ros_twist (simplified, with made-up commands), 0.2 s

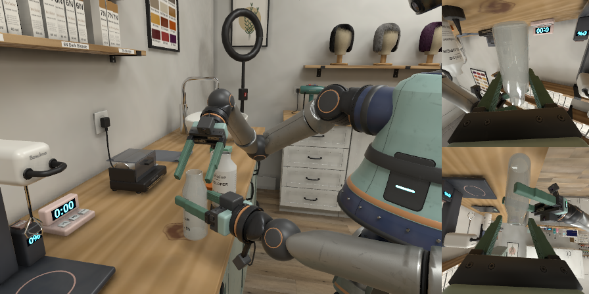R 474 -264 194, 63 52 -58, -63 78 1, 58. L 474 -276 140, 23 -97 0, 97 23 -1, 52. Camera 730 232 411, -53 -81 -27, -84 55 1

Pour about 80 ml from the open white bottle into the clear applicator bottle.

right_twist: {linear: {x: -0.078, y: -0.075, z: 0.063}, angular: {x: 0.00, y: 0.00, z: -0.02}}
right_gripper: {position: 0.058}
left_twist: {linear: {x: 0.000, y: 0.000, z: 0.000}, angular: {x: 0.00, y: 0.00, z: 0.00}}
left_gripper: {position: 0.046}
